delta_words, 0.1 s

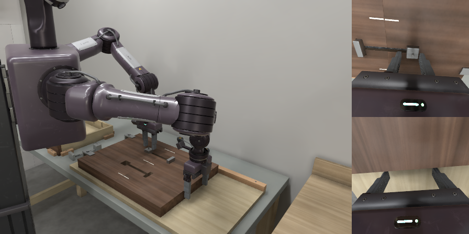R 92 599 851, 0 100 0, 63 0 78, 100. L -99 556 1105, 1 100 1, -77 0 64, 40. Base. Camera 630, 1 35 93, 100 -3 0

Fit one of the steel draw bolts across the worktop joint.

R left 1 tipaway 0 L right 30 up 6 near 25 tipnear 1 B500500500
